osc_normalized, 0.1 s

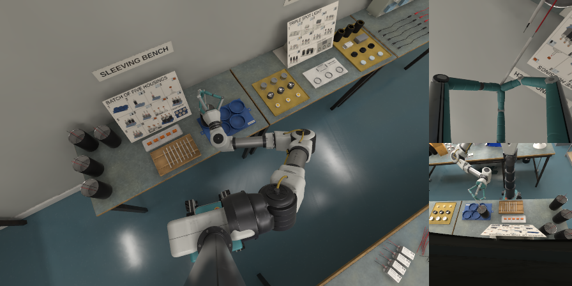R 641 -110 336, 100 5 4, -5 100 0, 0, tips 0 -6 166, 5 5 168, -5 5 168. Base. Camera 35 -21 1157, 35 -8 -93, -24 -97 0

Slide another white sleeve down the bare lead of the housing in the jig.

[-0.001, 0.000, -0.019, 0.000, 0.000, 0.000, 1.00, 0.000, 0.000, 0.000, 0.000, 0.000, 0.000, 0.000, 0.000, 0.000, 0.000, 0.000, 0.000]
